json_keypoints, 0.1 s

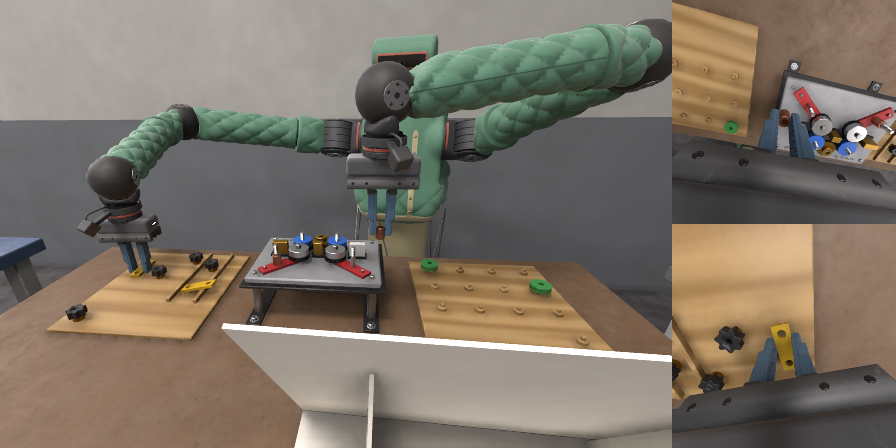R 787 -544 12, 0 0 -100, 24 -97 0, 21. L 798 -1 163, -1 1 -100, 14 -99 -1, 15. Camera 1300 44 376, -90 -22 -38, -23 97 -1
{"right": {"points": [787.3, -544.3, 132.1, 781.9, -524.1, 12.2, 791.8, -564.1, 12.1]}, "left": {"points": [798.5, -1.9, 283.1, 800.1, -18.3, 163.0, 795.2, 16.0, 163.2]}}

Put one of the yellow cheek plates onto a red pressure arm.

{"right": {"points": [787.0, -544.4, 132.4, 784.4, -534.3, 12.4, 789.2, -553.8, 12.3]}, "left": {"points": [803.2, -38.7, 277.4, 804.2, -48.4, 157.4, 801.4, -28.6, 157.4]}}
